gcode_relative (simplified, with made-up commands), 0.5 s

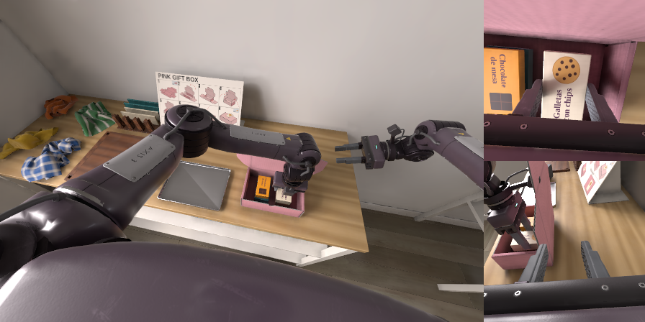R 574 -252 1046, 0 92 -40, 100 0 0, 45. L 460 -90 919, 17 0 -98, 0 -100 0, 57. Base. Head 12 55. Camera 128 12 1554, 56 12 -82, 21 -98 0

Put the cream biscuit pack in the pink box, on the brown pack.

T1 G91 G1 X0.0 Y0.0 Z0.0 A0.0 B0.0 C0.0 S45.3
T2 G91 G1 X0.0 Y-0.5 Z0.2 A0.0 B0.0 C0.0 S74.6
